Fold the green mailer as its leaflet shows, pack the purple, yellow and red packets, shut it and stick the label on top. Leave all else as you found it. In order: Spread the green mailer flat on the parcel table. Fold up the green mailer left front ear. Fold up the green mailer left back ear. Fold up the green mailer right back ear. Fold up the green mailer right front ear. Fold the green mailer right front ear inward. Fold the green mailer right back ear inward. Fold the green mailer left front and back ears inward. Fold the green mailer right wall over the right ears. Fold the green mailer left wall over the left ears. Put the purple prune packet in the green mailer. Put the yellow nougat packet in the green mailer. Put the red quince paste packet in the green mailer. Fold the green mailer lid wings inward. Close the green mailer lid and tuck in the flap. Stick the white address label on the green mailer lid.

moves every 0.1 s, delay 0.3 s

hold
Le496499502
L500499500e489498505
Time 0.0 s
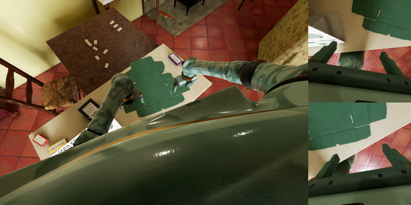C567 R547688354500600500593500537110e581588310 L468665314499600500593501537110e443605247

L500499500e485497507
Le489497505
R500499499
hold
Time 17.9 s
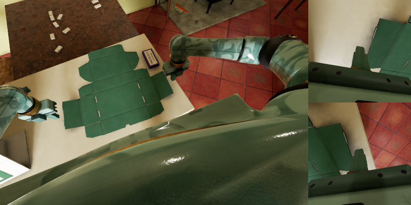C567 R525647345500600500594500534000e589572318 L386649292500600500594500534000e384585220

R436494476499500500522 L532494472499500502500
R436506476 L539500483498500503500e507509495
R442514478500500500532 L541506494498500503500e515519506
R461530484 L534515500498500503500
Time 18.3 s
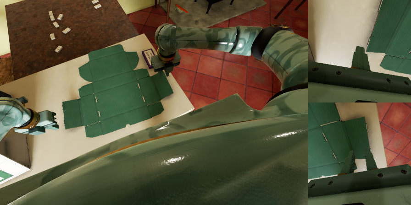C567 R509634340500600500594500534025e578570324 L393645278499600500594501534000e380580209

R480544491500499500523 L524522501
R493548497 L515525500
R499542500501500501500 L507524500500500500500
R501530500 L502519501
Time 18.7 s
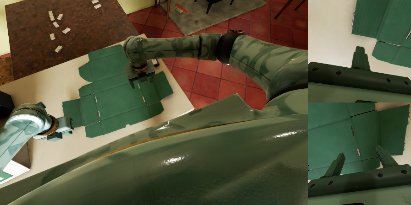C567 R485640331501600500594499534079e556576324 L408648274494600498594506534000e385586209

R501518500 L501513500
R502512500 L501509500
R503514500 L501511500
R503515500 L501512500
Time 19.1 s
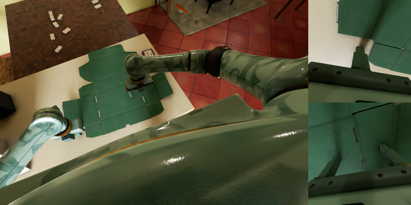C567 R483657330500600500594500534100e551583319 L412657274493600497594507534000e390591210

hold
hold
L505510502
L509507504
L513505506
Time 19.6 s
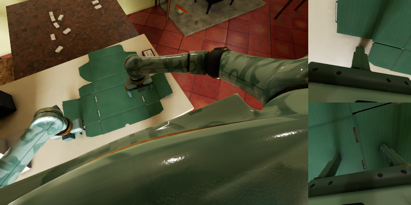C567 R482657331500600501594500534100e550584319 L411658276493600498594507534000e390591211

L516503508
R503515500 L515498508
L509492506
L506482505503500495500
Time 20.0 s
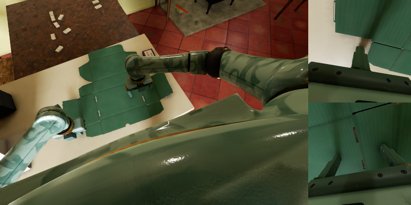C567 R483657331500600501594500534100e551584320 L414657276492600497594509533000e391592213

L510475506504500490500
L517473509506500485500
L524475512507500482500
L534481514506500484500
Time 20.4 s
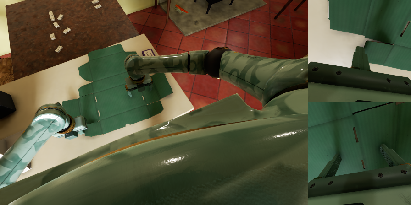C567 R482657331500600501594500534100e551584319 L417653277496600499594504534000e391592213

L542489517504500489500
L542499518502500494500e520519516
L540508516502500496500
L535520514502500496500
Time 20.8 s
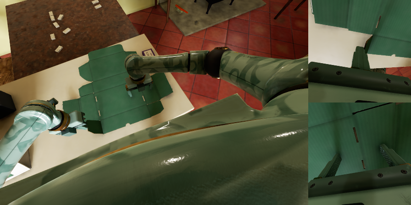C567 R482657331500600501594500535100e551584319 L427644281517598506593482533000e388590212

L528528511502500495500
L517529507501500496500
L507520503
L497497500500500501500
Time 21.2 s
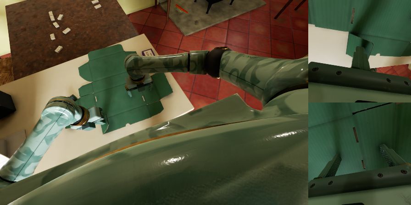C567 R482657331500600501594500534100e551584319 L443649287523597508591476533000e398597218

L488472497499500503500
L478453497499500503500
L471447501499500503500
L458465515497500506500e476479517
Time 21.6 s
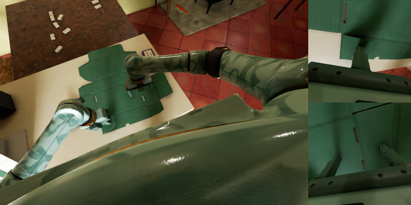C567 R482657331500600501594500534100e551584319 L446652287524597509591474533000e402600218

L446490530495500509500e487486526
L443508541495500510500e498492532
L446516546496500510500e506496536
L450520549497500510500
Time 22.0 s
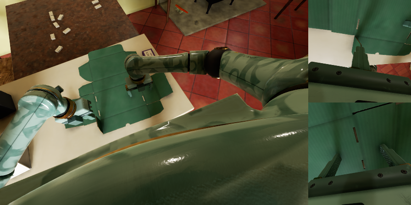C567 R482657332500600501594500534100e551584319 L431636291517598507593482533000e391592222

L453522549497500509500
L455524550497500509500
L459526546498500508500
L473528532499500506500
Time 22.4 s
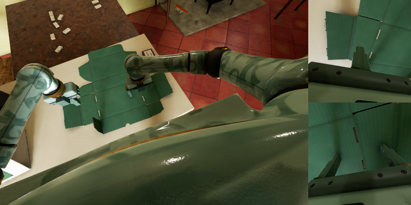C567 R482657331500600501594500534100e551584319 L409642310503600501594497534000e393590237

L488529517
L497523507501501502500
L501514503
L503506503
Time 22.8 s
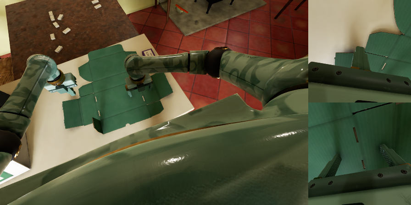C567 R482657331500600501594500534100e551584319 L395653326495600497594506534000e401585256

L505503503
L507503504
L509503504
L507498503
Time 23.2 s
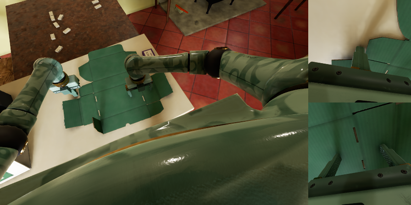C567 R482657332500600501594500534100e551584319 L395657327493600498594507534000e405585259

L505492502
L508483504502500495500
L512476505503500490500
L519475508505500484500
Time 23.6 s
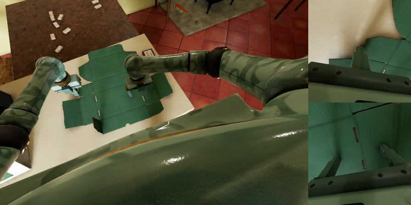C567 R483657331500600501594500534100e551584319 L397657327492600498594508534000e406586259

L526478510507500481500
L536484513506500484500
L544491515503500489500
L542499517501500494500
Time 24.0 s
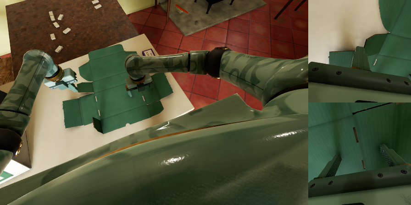C567 R483657332500600501594500534100e551584319 L401646329507600503594493534000e402585257

L540509516501500496500
L535521514502500496500
L528529511502500495500
L518529507
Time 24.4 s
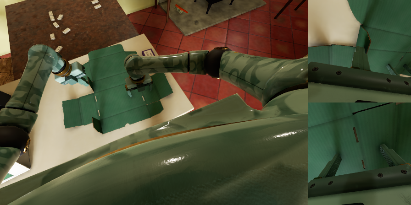C567 R482657331500600501594500534100e551584319 L418644335520598507592478533000e405586259

L508521504
L498499500500500501500
L489476497499500503500
L482457495
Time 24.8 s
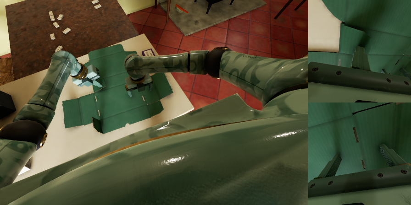C567 R482657331500600501594500534100e551584319 L428654339525596509591473533000e414588263

R503512498 L482449490499500501528
R502500499 L495463473498500504500
R503486503499499500469 L511486456497500508540
R510478522500500499500 L522509452495500511536
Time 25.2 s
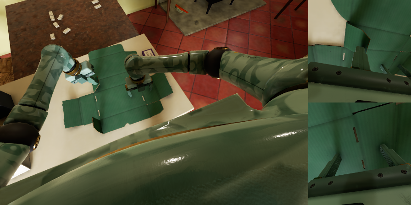C567 R482657331500600501594500534100e551584319 L424642337522597509591476533000e410587261

R517480540501500498460 L525524459495500512540
R522491552501500497465 L523534470495500511529
R523499556501500497460 L518538479496500508517
R523504555501500497466 L511535488497500505500
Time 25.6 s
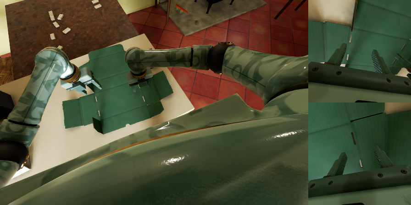C567 R485651337501600500594499534054e553581321 L429639320510599504593489534079e404591250

R520507548501500497500 L505529495
R512515530 L501521499
R503522512 L500514500
R498519501 L500509500
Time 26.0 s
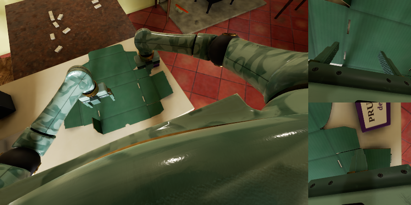C567 R495651359506600501594494534000e553576324 L435653312499600500594501534100e409596246

R498512499 L500510499
R499507500501500500500 L500511498
hold
hold
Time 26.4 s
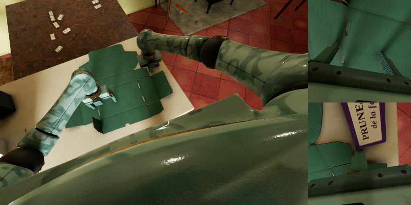C567 R496658365506600502594493534000e546577324 L435657313499600500594501534100e411597247

R497505500
R495505499
R493504499
R491503498 L500511499
R491499498
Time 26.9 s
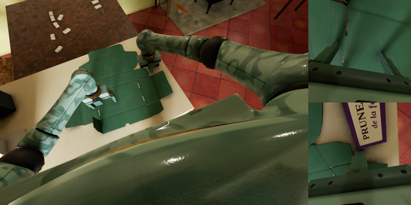C567 R496657365507600502594493534000e546578324 L435657313499600500594501534100e411597247

R493493498
R493482499498501505500
R489475497496500510500e518491508
R482474494495500515500
